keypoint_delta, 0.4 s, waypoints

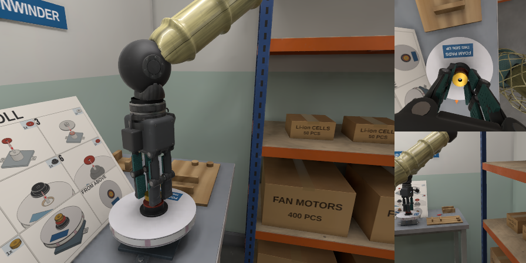R -87 237 412, 0 100 0, 77 -1 -64, 30. Base. Camera 347, 0 28 96, 100 0 0

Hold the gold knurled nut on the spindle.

R498500500539500506462501493
